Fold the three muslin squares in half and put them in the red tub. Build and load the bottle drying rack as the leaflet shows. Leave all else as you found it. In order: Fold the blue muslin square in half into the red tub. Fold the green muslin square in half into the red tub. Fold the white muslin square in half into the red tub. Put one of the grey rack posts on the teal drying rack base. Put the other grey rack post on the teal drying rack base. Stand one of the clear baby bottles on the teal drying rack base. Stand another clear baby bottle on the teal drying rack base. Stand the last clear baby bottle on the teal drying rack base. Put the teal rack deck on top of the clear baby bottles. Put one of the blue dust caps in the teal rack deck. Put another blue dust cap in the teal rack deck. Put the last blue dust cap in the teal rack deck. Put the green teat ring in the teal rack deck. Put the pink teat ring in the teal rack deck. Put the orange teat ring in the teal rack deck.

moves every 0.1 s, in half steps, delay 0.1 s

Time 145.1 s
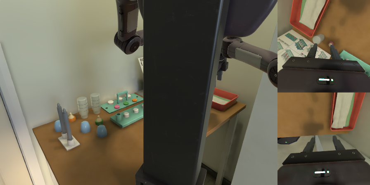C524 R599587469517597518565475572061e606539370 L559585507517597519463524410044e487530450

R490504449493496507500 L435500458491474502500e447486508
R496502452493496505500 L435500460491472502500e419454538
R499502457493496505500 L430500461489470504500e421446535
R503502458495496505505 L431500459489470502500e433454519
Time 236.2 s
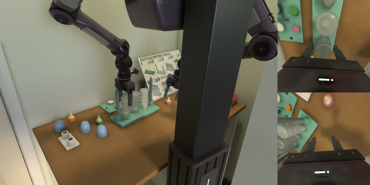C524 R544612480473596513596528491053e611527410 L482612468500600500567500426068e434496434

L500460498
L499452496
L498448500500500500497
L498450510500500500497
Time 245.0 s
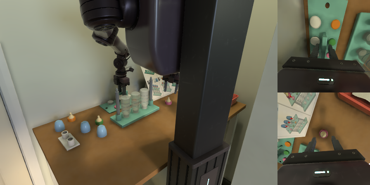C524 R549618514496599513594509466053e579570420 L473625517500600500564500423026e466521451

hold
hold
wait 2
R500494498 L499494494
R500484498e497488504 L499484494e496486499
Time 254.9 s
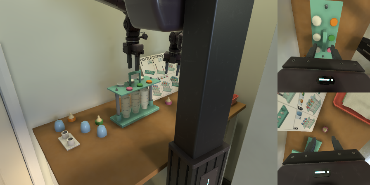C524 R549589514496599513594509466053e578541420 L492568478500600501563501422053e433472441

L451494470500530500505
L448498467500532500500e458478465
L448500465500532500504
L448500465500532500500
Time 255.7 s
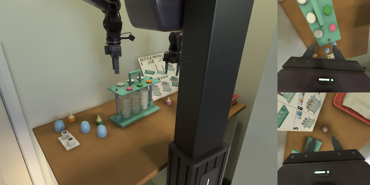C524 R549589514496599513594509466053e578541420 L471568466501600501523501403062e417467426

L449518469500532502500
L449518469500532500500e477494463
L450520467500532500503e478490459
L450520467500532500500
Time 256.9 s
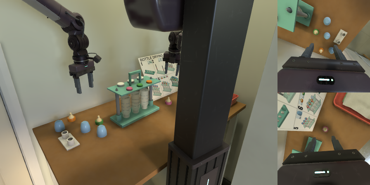C524 R549589514496599513594508466053e579541420 L436587446500600500447500415068e404474395

L479570485500526500500e505536503
L486568489502522500500e507542504
L491564492502514500500e509542506
L497560495
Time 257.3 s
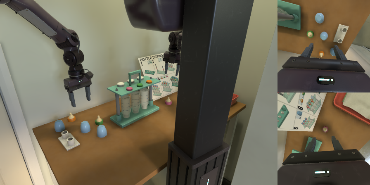C524 R549589514496599513594508466053e579541420 L431603443501600500433501426071e405483396

L500556498500502500500
L502550500
L502542500
L502528498502500502500
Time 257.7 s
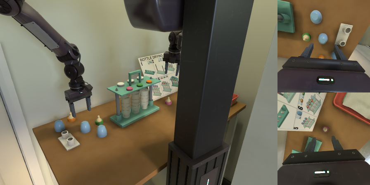C524 R549589514496599513594508466053e579541420 L431616443501600500431501427071e408490400

L502516498
L502508498
hold
hold
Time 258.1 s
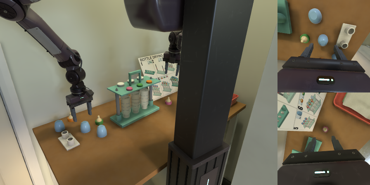C524 R549589514496599513594508466053e579541420 L431619443500600501431500427071e409491400

hold
hold
L502498500
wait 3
L504504501
L504510501500500500496
L504522501
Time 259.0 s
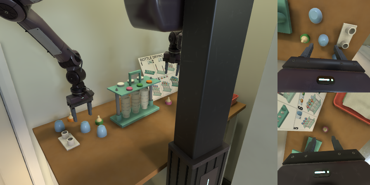C524 R549589514496599513594508466053e579541420 L431620444500600501431500427071e409492401

L506530501498500500494
L504534499
L504534501
L502532498
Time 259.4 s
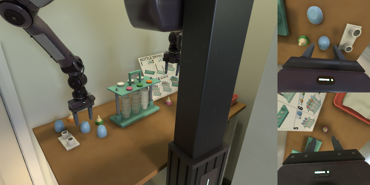C524 R549589514496599513594508466053e579541420 L432628444500600499431500427065e412498404

L502528498500500500496
L500526498
L502524500
L502518500
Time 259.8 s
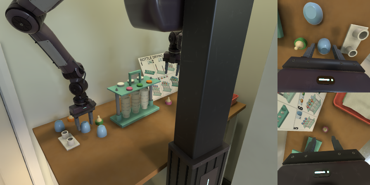C524 R549588514496599513594508466053e579541420 L432635444500600499431500427061e415502406

L502510498
hold
L500500498
hold
hold
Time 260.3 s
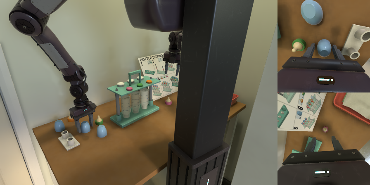C524 R549589514496599513594508466053e579541420 L432636444500600499431500427061e416503406

L502498498502500500475
hold
L500498498
hold
hold
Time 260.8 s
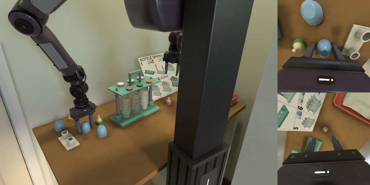C524 R549589514496599513594508466053e579541420 L432636444500600500431500427057e416503406

hold
hold
hold
L502490498
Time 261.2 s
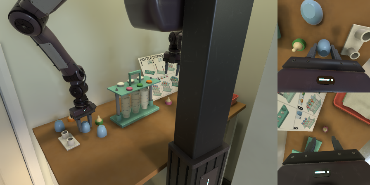C524 R549589514496599513594508466053e579541420 L432636444500600500431500427045e416503406

L502478498
L502462500
L502446500
L500428498
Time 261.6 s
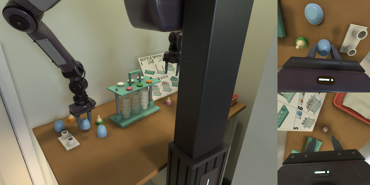C524 R549589514496599513594508466053e579541420 L432628444500600500431500427045e412498403

L502416500498500500500
L504410503
L507408504
L511406506
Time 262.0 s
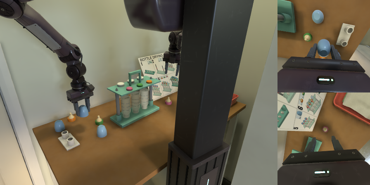C524 R549589514496599513594508466053e579541420 L432608445500600500431500427045e406487397

L512406509
L514408511
L518410514e492458498
L523420519e497462514
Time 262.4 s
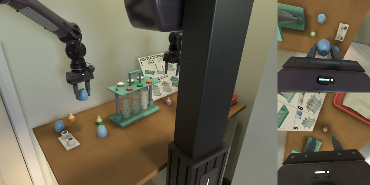C524 R549589514496599513594508466053e579541420 L435588447500600500431500427045e404477394

L532432525500502500500
L546450536
L556468544498502500500
L567484553498504500500
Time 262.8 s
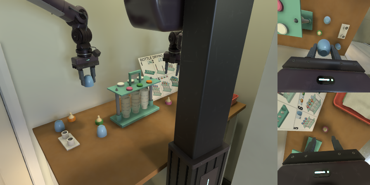C524 R549588514496599513594508466053e579541420 L444576455501600500430500428045e405474402

L574494558
L576498559500504502500
L578498559
L576498559502504500500e551506578
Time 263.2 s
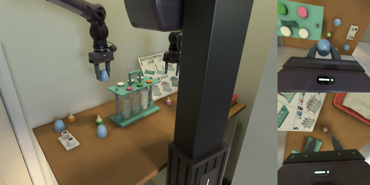C524 R549589514496599513594508466053e579541420 L461576469500600499428499430045e414477421

L574500558e554502572
L569502551500502500500e558512565
L564502544500502500500e556516554
L556506536e552512545
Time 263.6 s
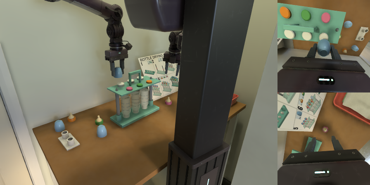C524 R549589514496599513594508466053e579541420 L476577481500600499427499432045e427479435

L549508530502502498500
L540510523
L532512515
L523514509
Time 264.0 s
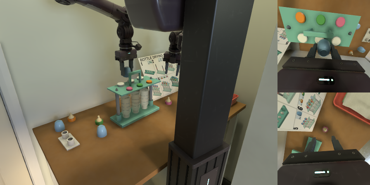C524 R549589514496599513594509466053e579541420 L486579486500600500426500432045e435481441

L517514506
L510514502
L502512498
L500508498500500500500
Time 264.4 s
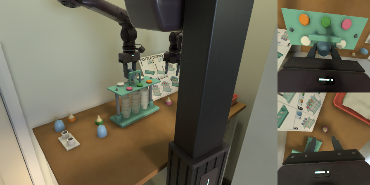C524 R549589514496599513594509466053e579541420 L489582488500600500426500432045e438483443

L500504498
hold
hold
L499498496
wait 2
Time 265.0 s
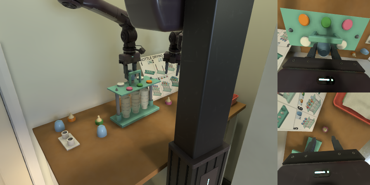C524 R549589514496599513594509466053e579541420 L489583488500600500426500432045e439484443

L499500496
L501502494
L501506494
L501508494
L501508494
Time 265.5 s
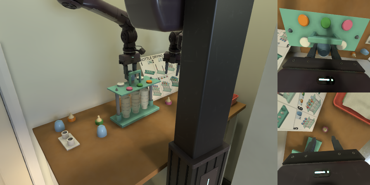C524 R549589514496599513594509466053e579541420 L489584487500600500426500432045e439484443

L501508496
L500508498
L498508498
L499508496
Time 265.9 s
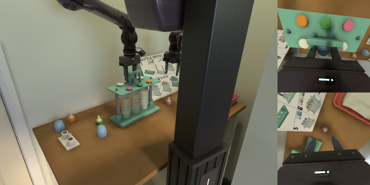C524 R549589514496599513594509466053e579541420 L489586487500600500426500432045e439486443

L499510496
L498510498
L500508498
L499508496
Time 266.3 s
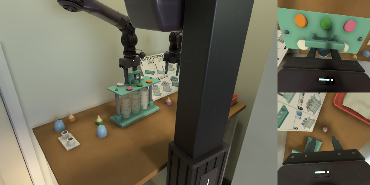C524 R549589514496599513594509466053e579541420 L489588487500600500426500432045e440487443

L499508496
hold
hold
hold
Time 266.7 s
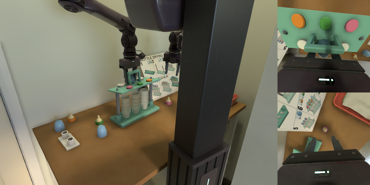C524 R549589514496599513594509466053e579541420 L489589487500600499426500432045e440487443

hold
L501500496
L501498496
L501496496
L499494496
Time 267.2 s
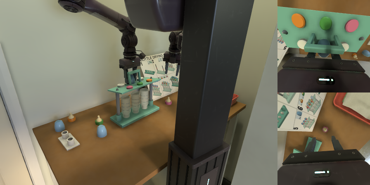C524 R549589514496599513594509466053e579541420 L489589487500600500426500432045e440487443

hold
hold
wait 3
L499500496
hold
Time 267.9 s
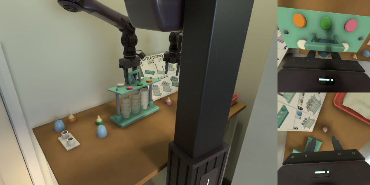C524 R549589514496599513594509466053e579541420 L489589487500600500426500432045e439487442

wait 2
L498498498500500500505
hold
L498498498500500500510
L498498498500500500507
L498496498500500500504
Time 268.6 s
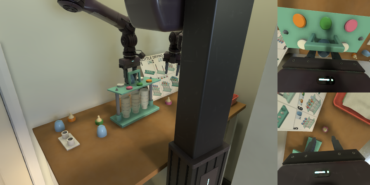C524 R549589514496599513594509466053e579541420 L488589487500600499426500432055e439487442

hold
L500498498
hold
hold
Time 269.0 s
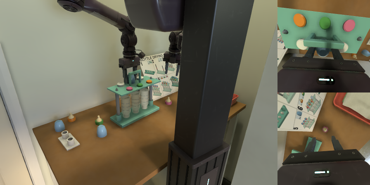C524 R549589514496599513594509466053e579541420 L488588487500600499426500432054e439486442

hold
hold
hold
L498492498
L498484498
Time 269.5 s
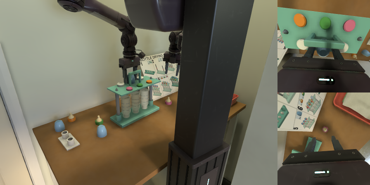C524 R549589514496599513594509466053e579541420 L488588487500600499426500432057e439486442

L498474498
L498464498500500500503
L495458495500498500500
L486458491500494500505
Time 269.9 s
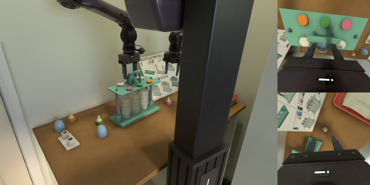C524 R549589514496599513594509466053e579541420 L488581487500600499427500432058e437483442

L468464487500488500500
L449476479500482500503
L430486473500476500500e449486461
L417494469500470500500e445490452
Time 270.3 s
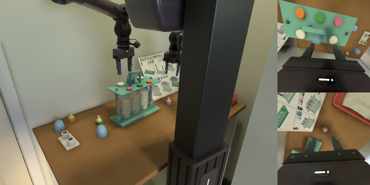C524 R549589514496599513594509466053e579541420 L477575483500600500437500423065e428479436

L413498466502468500500e446494446
L415502466502468500503
L419510467500468500500
L424518464500468500500
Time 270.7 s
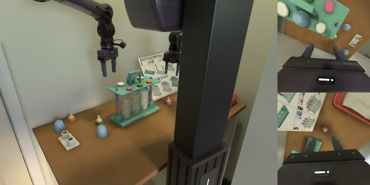C524 R549589514496599513594509466053e578541420 L458576476500600500458500409068e416479423

L428526463500468500500
L430532463500468500500
L432534464500468500500
L432534462500468500500
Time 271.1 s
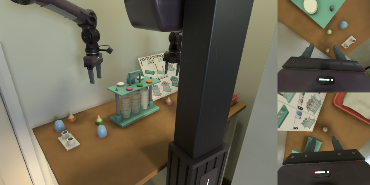C524 R549589514496599513594509466053e579541420 L442583468500600500482500402068e409481410

L432534462500466500500
L432534462500466500500e488506461
L432534464500468502500e491504465
L434534464500468502500e493508466
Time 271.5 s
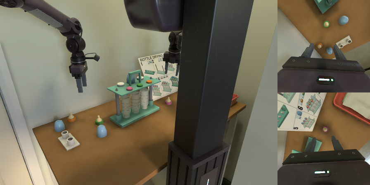C524 R549588514496599513594508466053e579541420 L426591460500600500508500400068e406483400

L434534464500468500500e494510468
L434534462500468500503e496510471
L434534464502468500500
L439536467502470500500
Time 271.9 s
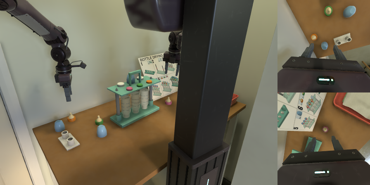C524 R549588514496599513594508466053e579541420 L410599452500600500533500406068e405485392

L451540471500476500500
L462542478500482500500
L472544486500486502500
L481546492500490502500
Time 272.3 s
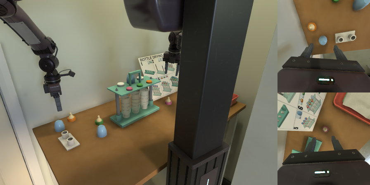C524 R549588514496599513594508466053e579541420 L400609447500600500547500412071e406490392

L487542493500494500500
L491536494502496500500
L493526494502496500500
L497514495
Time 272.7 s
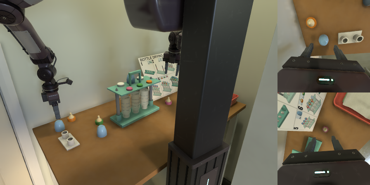C524 R549588514496599513594508466053e579541420 L398618446500600500551500414071e408495394

L500504498
L502500500500500502500
hold
hold
